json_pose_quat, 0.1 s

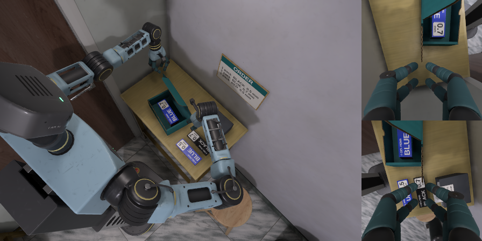R 476 -142 186, 7 19 -98, 94 -35 0, 14, tips 19 -15 131, 19 15 131, -19 15 131, -19 -15 131. L 606 204 185, -8 -19 -98, -94 35 1, 13, tips 19 15 131, 19 -15 131, -19 -15 131, -19 15 131. Base. Camera 116 -340 1161, 30 25 -92, 63 -78 0
{"right": {"position": [0.476, -0.142, 0.186], "rotation": [0.060, -0.817, -0.567, -0.086], "gripper": 0.014, "thumb": [0.019, -0.015, 0.131], "index": [0.019, 0.015, 0.131], "middle": [-0.019, 0.015, 0.131], "ring": [-0.019, -0.015, 0.131]}, "left": {"position": [0.606, 0.204, 0.185], "rotation": [0.089, 0.567, -0.817, 0.055], "gripper": 0.013, "thumb": [0.019, 0.015, 0.131], "index": [0.019, -0.015, 0.131], "middle": [-0.019, -0.015, 0.131], "ring": [-0.019, 0.015, 0.131]}, "base": [0.000, 0.000, 0.000]}

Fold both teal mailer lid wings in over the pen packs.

{"right": {"middle": [-0.019, 0.014, 0.132]}, "left": {"position": [0.605, 0.204, 0.185], "thumb": [0.019, 0.014, 0.131], "middle": [-0.019, -0.014, 0.130]}}
